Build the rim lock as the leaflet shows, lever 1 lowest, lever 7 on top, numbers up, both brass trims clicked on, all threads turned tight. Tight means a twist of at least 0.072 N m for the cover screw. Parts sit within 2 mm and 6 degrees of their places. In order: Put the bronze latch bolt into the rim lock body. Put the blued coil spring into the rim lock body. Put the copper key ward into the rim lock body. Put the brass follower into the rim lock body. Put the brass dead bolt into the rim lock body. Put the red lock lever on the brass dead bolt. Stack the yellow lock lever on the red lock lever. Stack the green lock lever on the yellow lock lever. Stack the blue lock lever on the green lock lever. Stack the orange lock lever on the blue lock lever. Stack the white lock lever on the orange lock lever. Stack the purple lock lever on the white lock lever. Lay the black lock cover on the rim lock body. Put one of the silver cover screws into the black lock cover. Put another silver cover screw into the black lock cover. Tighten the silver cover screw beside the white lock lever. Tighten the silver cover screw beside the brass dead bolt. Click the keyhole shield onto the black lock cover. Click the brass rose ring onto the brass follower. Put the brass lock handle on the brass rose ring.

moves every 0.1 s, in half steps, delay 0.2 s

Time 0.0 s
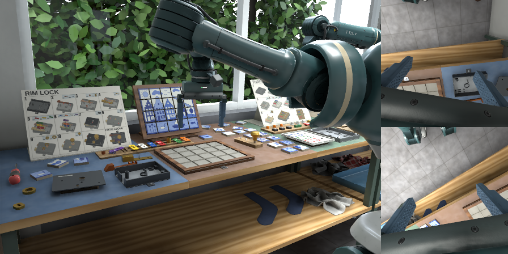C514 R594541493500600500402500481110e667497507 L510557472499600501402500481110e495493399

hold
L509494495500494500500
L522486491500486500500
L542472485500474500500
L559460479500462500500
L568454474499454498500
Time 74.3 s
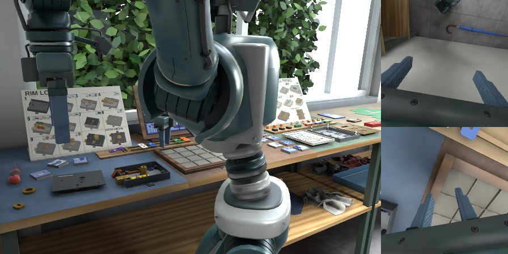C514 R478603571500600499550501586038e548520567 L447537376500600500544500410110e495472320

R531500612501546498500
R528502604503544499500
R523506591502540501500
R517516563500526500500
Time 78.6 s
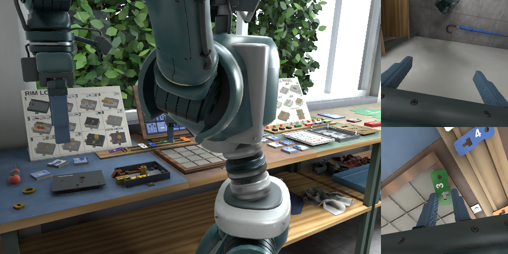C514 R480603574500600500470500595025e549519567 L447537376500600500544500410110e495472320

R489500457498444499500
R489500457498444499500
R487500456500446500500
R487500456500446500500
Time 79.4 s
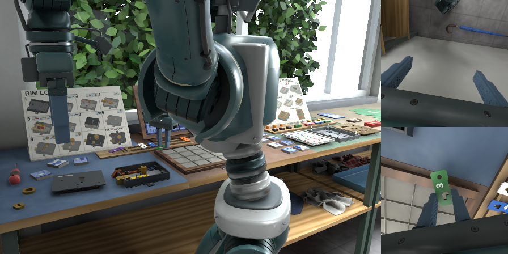C514 R474603555500600500408500539025e543521568 L447537376500600500544500410110e495472320

R489500457500444500500
R487500456500444500500
R487500456500446500500e471508504
R487500456500444500500e468504502
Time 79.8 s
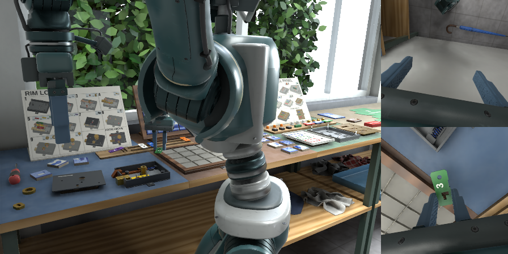C514 R471603546500600500400500497025e538524569 L447537376500600500544500410110e495472320

R487500456500444500500
R489500457500446500500
R489500457500444500500
R487500456500444500500
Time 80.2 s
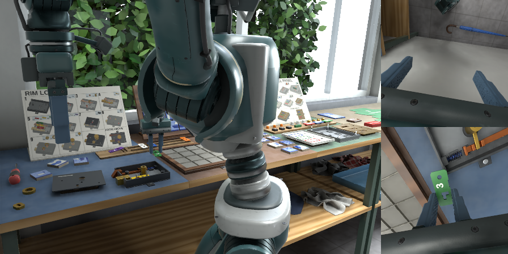C514 R468603536500600500410500456025e531525569 L447537376500600500544500410110e495472320

R487500456500446500500
R487500456500446500500
R487500456501444498500
R487500456501444498500
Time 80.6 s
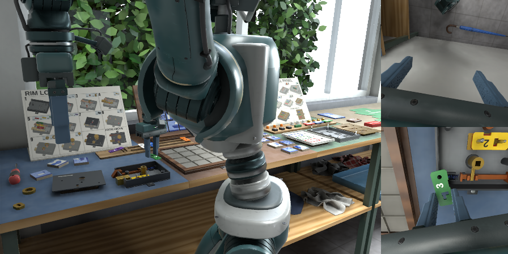C514 R466603527500600500436500423025e524528569 L447537376500600500544500410110e495472320

R487500458500444500500
R487500456500444500500
R489500457500444500500e456502490
R487500456500444500500e454500489
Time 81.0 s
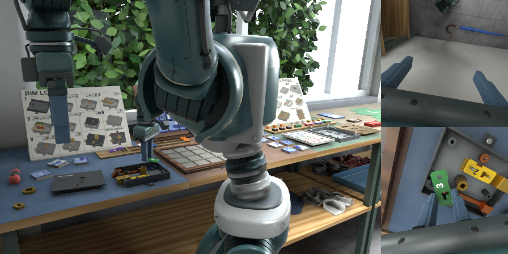C514 R463603517500600500475500403025e514531567 L447537376500600500544500410110e495472320

R487498456498444499500e456506486
R487500456498444499500
R488500459500448500500
R489500462500452500500
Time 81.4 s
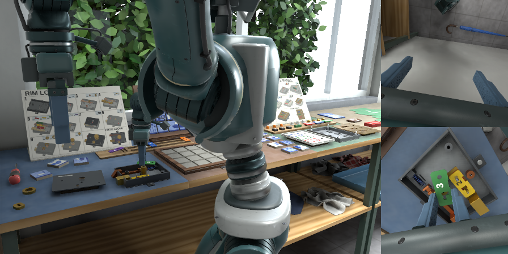C514 R460603508500600500517500402025e505532565 L447537376500600500544500410110e495472320

R492506470500462500500
R494510480500472500500
R496508489500486500500
hold
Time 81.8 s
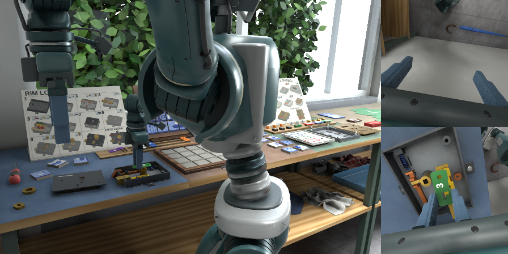C514 R458604500500600500550500414025e497534562 L447537376500600500544500410110e495472320

hold
hold
R502506496
R503512495
R502516496
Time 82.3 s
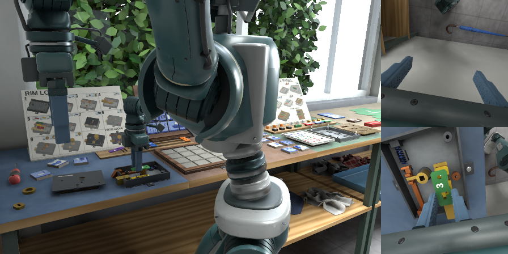C514 R457604499500600500552500414025e497534561 L447537376500600500544500410110e495472320

R500516500
R502518501
R502520501
R500520500
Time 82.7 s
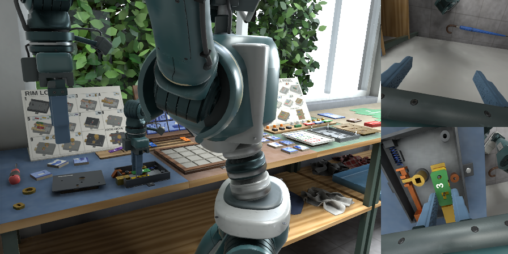C514 R458609499500600500552500414025e497536561 L447537376500600500544500410110e495472320

R500518500
R500512500
hold
hold
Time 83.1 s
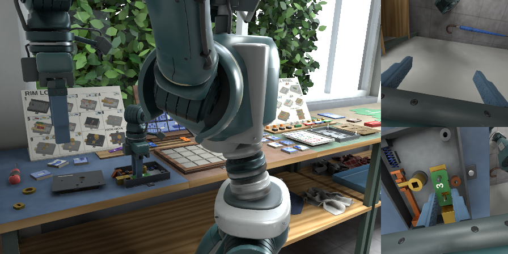C514 R458612499500600500552500414025e496538560 L447537376500600500544500410110e495472320

R500502500500500500510
R500502500500500500505
hold
hold
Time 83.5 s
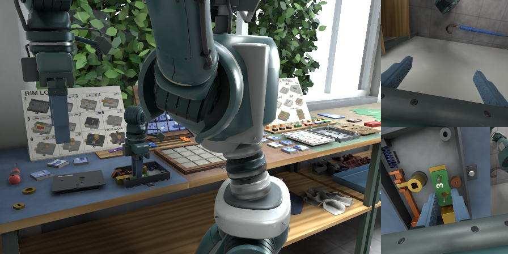C514 R458612499500600500552500414030e496538560 L447537376500600500544500410110e495472320

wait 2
R500478500
R500458504500502500504
R500456529500514500500
R499464557500528500500
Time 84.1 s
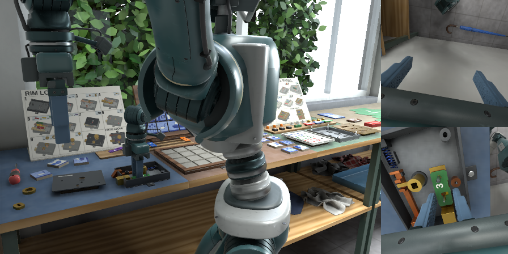C514 R458609499500600500551500414032e497536561 L447537376500600500544500410110e495472320

R502480589500544500500
R502494612500558500500
R503500621500562500500
R501500624500562500500
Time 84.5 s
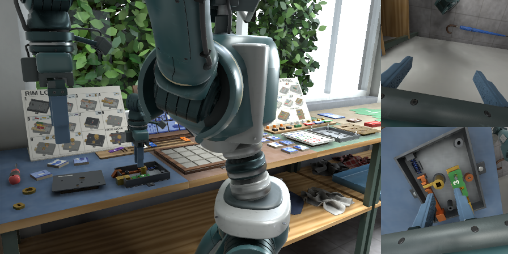C514 R458603514500600500528500404034e512530567 L447537376500600500544500410110e495472320

R502500623500562500500
R501500624500564500500
R504502623502562501500
R501500624502562501500
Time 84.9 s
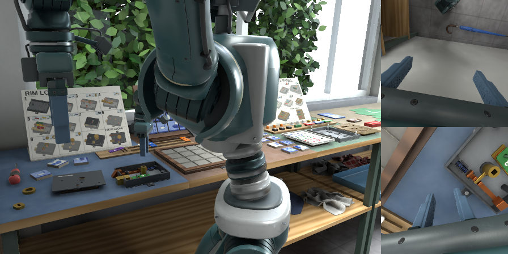C514 R459603541500600500480500402034e526527569 L447537376500600500544500410110e495472320

R502500623500562500500
R502500623500562500500
R502500616500560500500
R501504600500552500500e488496501
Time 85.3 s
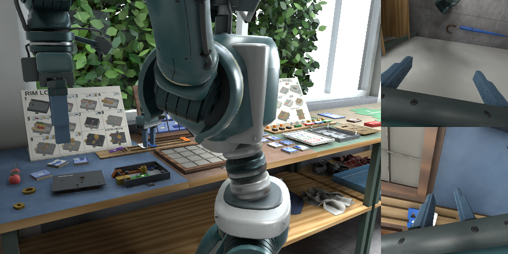C514 R460603568500600499437500422034e531525569 L447537376500600500544500410110e495472320

R499514568502534501500
R497524534502516501500
R501520512503506499500
hold
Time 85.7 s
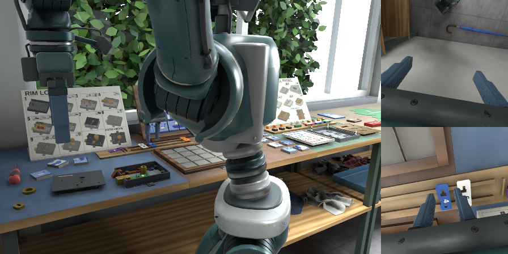C514 R460605587500600499416500447034e529525569 L447537376500600500544500410110e495472320

R501500498500500500500
hold
hold
R501510498
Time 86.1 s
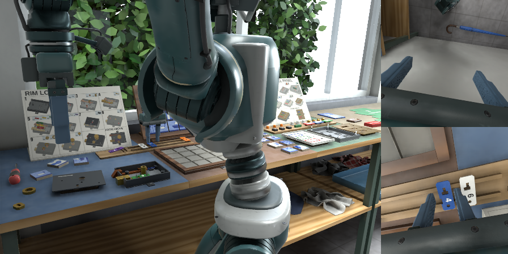C514 R460607587500600500415500448034e528526569 L447537376500600500544500410110e495472320

R499518497
R499520497
R500516500
R500508500
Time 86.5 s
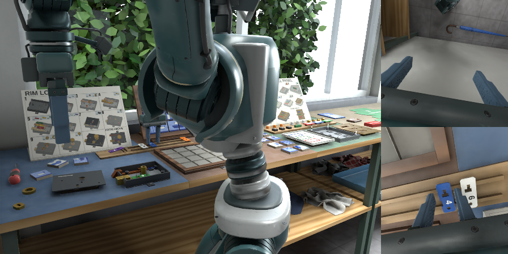C514 R460609587500600500415500448034e528526569 L447537376500600500544500410110e495472320

hold
hold
R500500500500500500466
hold
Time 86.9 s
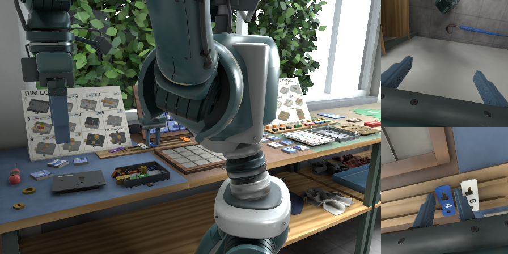C514 R460611587500600500415500448034e527527569 L447537376500600500544500410110e495472320

hold
hold
hold
hold
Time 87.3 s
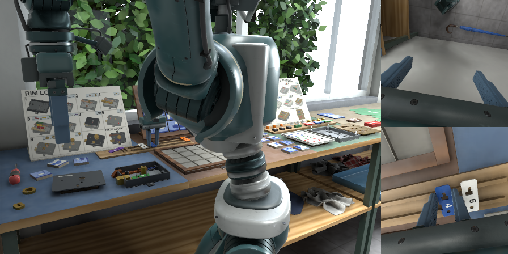C514 R460611587500600500415500448025e527527569 L447537376500600500544500410110e495472320

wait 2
R500484500
R499466497
R501460485500506500500
R500466467500516500500
R499480437500532500500
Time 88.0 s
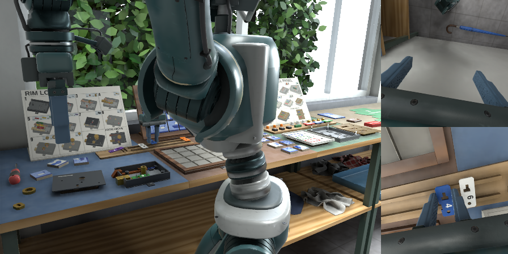C514 R460605586500600500414500450025e529525569 L447537376500600500544500410110e495472320

R497492412500546500500
R498500402500552500500
R498502397498554499500
R498502393498556499500
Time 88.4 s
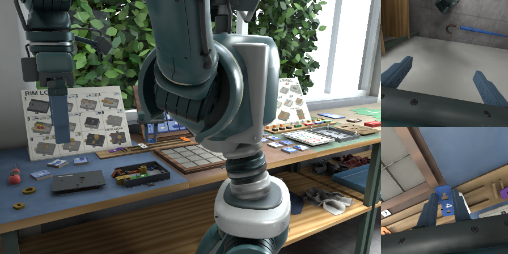C514 R460603568500600500402500478025e531525569 L447537376500600500544500410110e495472320

R499500395500556500500
R499500395500556500500
R497500395499556502500e461508497
R497500395499556502500e455506496
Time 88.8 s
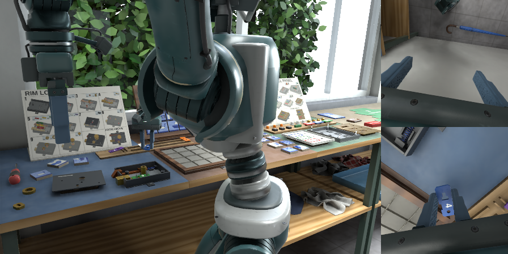C514 R459603545500600500402500519025e527527569 L447537376500600500544500410110e495472320

R498500397500554500500
R500500394500556500500
R497500395500556500500
R498500397500554500500
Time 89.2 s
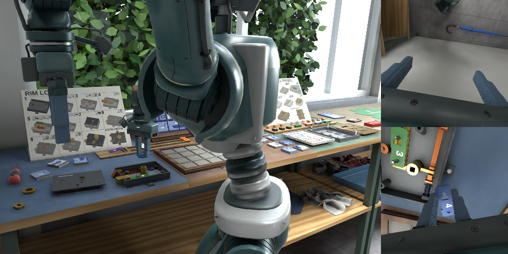C514 R458603522500600500418500557025e515530568 L447537376500600500544500410110e495472320

R499502404500552500500
R498506428499540502500
R500510453497524501500
R500508478498512499500
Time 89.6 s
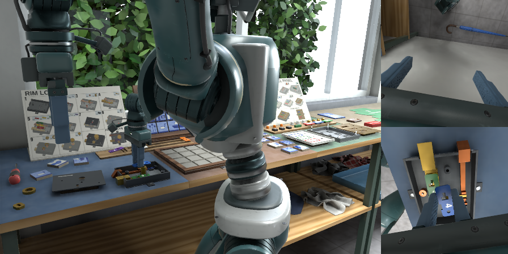C514 R457603502500600501443500582025e500536562 L447537376500600500544500410110e495472320

hold
R500500500
hold
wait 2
R501506498500502500500
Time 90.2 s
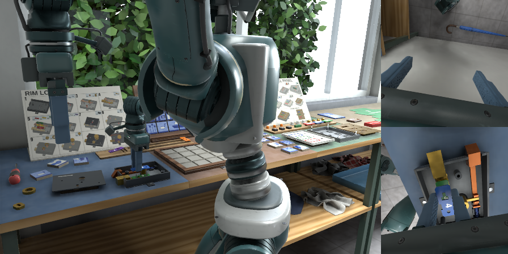C514 R457604499500600500448500585025e498538561 L447537376500600500544500410110e495472320

R504512497
R503514499
R500514500
R500516500
R500518500
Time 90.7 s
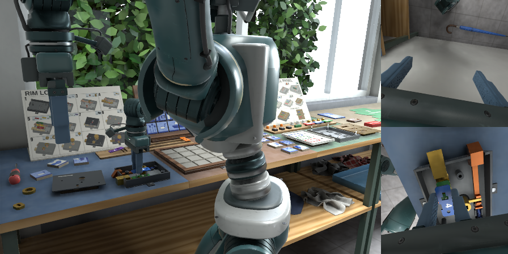C514 R458607499500600500448500586025e498539561 L447537376500600500544500410110e495472320

R500518500
R500516500
R500510500
hold
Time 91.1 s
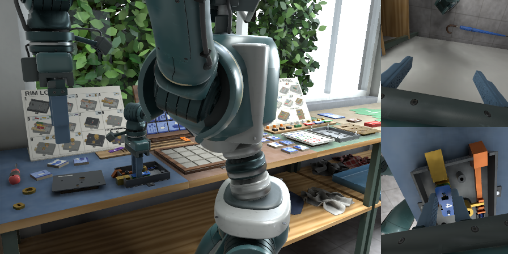C514 R458611499500600500448500586025e498541560 L447537376500600500544500410110e495472320

hold
R500502500500500500510
R500502500500500500505
hold
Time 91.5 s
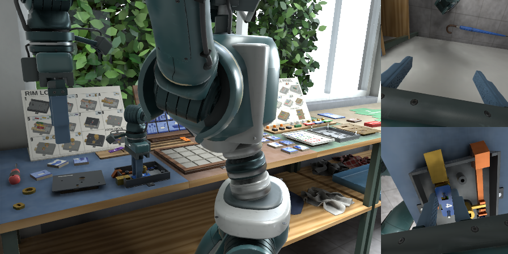C514 R458611499500600500448500586026e498541560 L447537376500600500544500410110e495472320

hold
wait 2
R500480500
R500460504500502500508
R508458526500510500500
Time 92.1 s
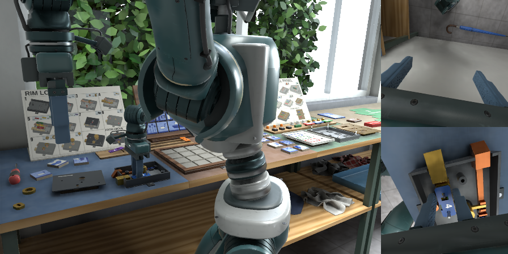C514 R458611499500600500448500586030e498540561 L447537376500600500544500410110e495472320

R518470551500520500500e549466528
R527482579500530500500
R533494598500538500500
R537500608500542500500
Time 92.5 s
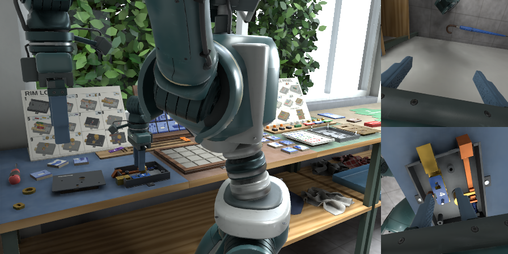C514 R460603507500600500458500591038e509534566 L447537376500600500544500410110e495472320

R537502608500544500500
R535500609500544500500
R536500610500542500500
R536500610500542500500
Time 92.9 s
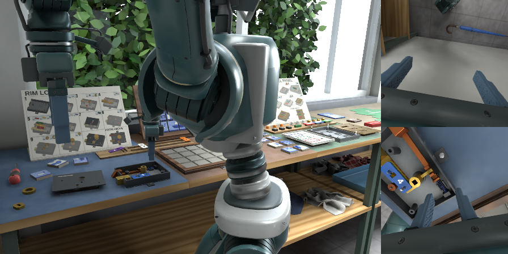C514 R470603533500600499493501600038e532526569 L447537376500600500544500410110e495472320

R536500610501544498500
R536500606501542498500
R535500607502542501500
R535500609502542501500
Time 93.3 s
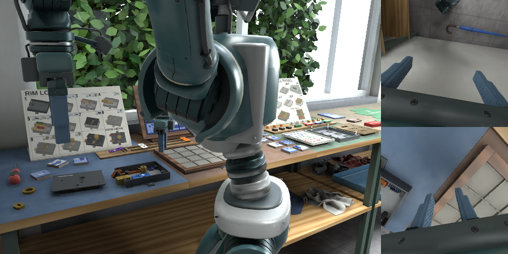C514 R478603557500600499526501597038e547520568 L447537376500600500544500410110e495472320

R535500607500542500500e529494494
R537500608500542500500
R537500608500542500500
R537500608501544498500
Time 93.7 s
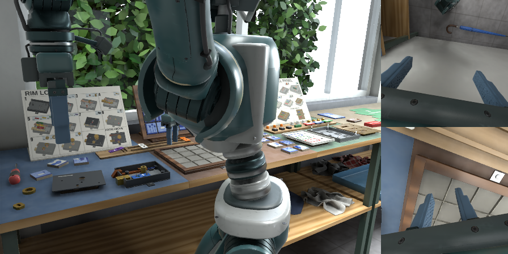C514 R485603578500600499552501585038e553517566 L447537376500600500544500410110e495472320

R534500607501542498500
R532502597502538501500
R529506584502534501500
R520516556500522500500
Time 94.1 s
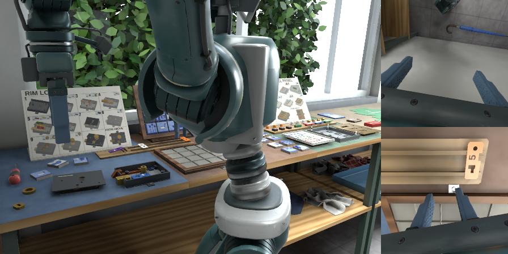C514 R494603604500600499579501562038e552518566 L447537376500600500544500410110e495472320

R509524528501510498500
R502518510503504499500
hold
hold
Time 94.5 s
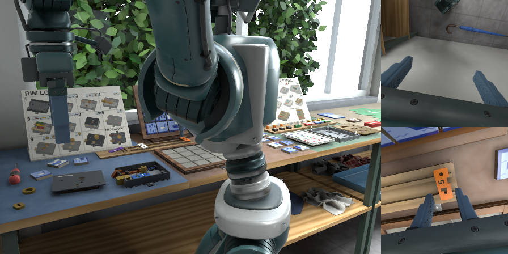C514 R497607612500600500585500553038e548520567 L447537376500600500544500410110e495472320

hold
R501508498
R504516495
R503518495
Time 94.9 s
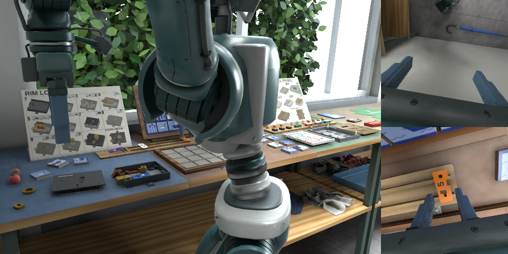C514 R497608612500600500585500553038e548519567 L447537376500600500544500410110e495472320

R502516496
R500510500
hold
hold
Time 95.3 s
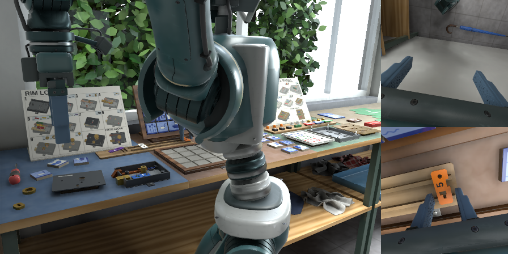C514 R498611611500600500585500553038e548520567 L447537376500600500544500410110e495472320

R500500500500502500462
hold
hold
hold
hold
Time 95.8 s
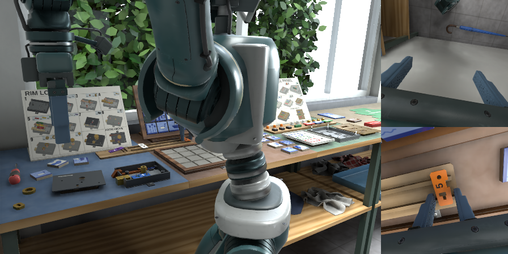C514 R498611611500600500585500552026e548520567 L447537376500600500544500410110e495472320

hold
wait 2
R500482500
R499466497500496500500
R497460488499486502500
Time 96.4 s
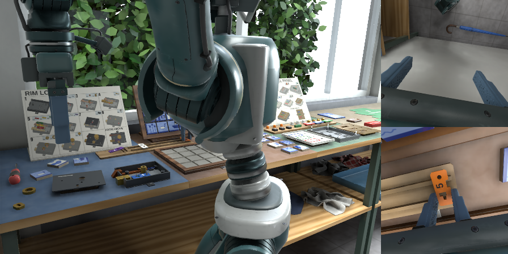C514 R498611611500600500585500552025e548520567 L447537376500600500544500410110e495472320

R493466477500472500500
R488480465500458500500
R484494459500450500500
R484500455500446500500
